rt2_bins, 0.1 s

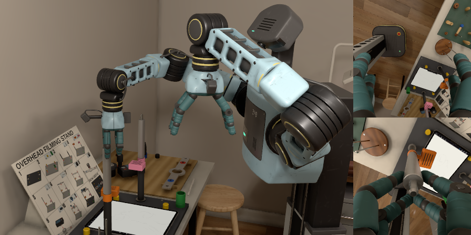R 524 -64 332, 0 0 -100, 11 -99 0, 17, tips 18 -15 131, 19 18 131, -19 6 127, -19 -3 127. L 312 236 512, 0 0 -100, 100 0 0, 112, tips 19 66 131, 19 -66 131, -19 -66 131, -19 66 131. Base. Camera 484 1159 820, -12 -95 -29, -99 11 4

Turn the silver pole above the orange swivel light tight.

0 129 131 128 129 128 86 249 128 128 128 128 128 129 128 129 129 128 127 129 128 128 128 128 128 128 0 128 128 128 128 128 128 128 128 128 128 128 128 128 128 128
